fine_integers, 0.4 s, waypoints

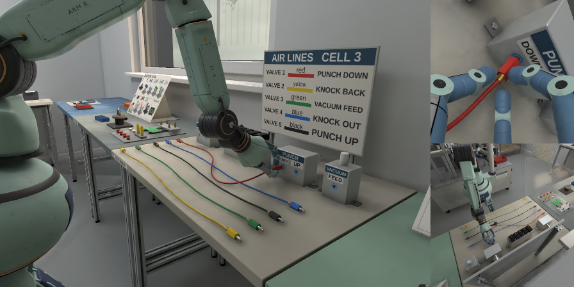R 593 -146 47, 79 0 -61, 28 -89 36, 19, tips 0 -17 147, 14 8 147, -16 10 147. Base. Camera -2 -705 349, 55 79 -28, 82 -57 0
59325,-14563,4730,25785,6192,12619,1881,0,-1692,14666,1399,791,14662,-1639,1007,14673,0,0,0

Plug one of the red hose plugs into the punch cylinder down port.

59329,-14530,4725,25788,6189,12610,0,0,-511,14614,1387,763,14658,-194,51,14514,-9,4,0
